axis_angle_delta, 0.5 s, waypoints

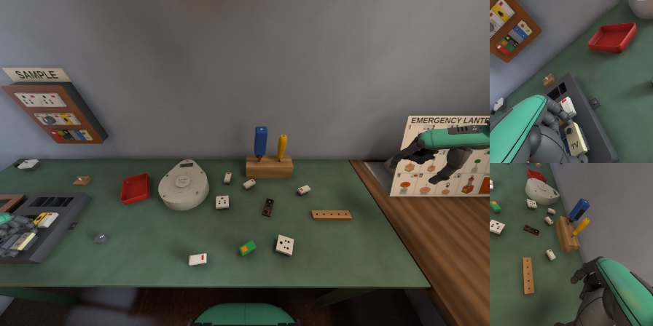R 412 -423 238, -2 -1 -100, 64 77 -2, 43, tips 15 7 125, 15 87 125, 6 44 74, -10 40 66, -22 39 59. L 313 625 61, -1 0 -100, -100 -2 1, 30, tips 15 -14 125, 15 -71 126, 7 -45 62, -10 -43 55, -22 -42 51. Base. Head 0 38. Camera 133 0 537, 72 0 -70, 0 -100 0

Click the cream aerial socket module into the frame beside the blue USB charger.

right position: 0.0 0.0 0.0; gripper: 4.4; thumb: 0.0 0.0 0.0; index: 0.0 0.0 0.0; middle: 0.0 0.0 0.0; little: 0.0 0.1 0.0
left position: 1.5 0.0 2.6; rotation: -0.01 -0.99 0.12 4.1; gripper: 4.0; thumb: 0.0 0.6 0.0; index: 0.0 -1.0 0.0; middle: 0.0 0.1 0.7; ring: 0.0 0.2 0.6; little: 0.0 0.2 0.5
base: 0.0 0.0 0.0
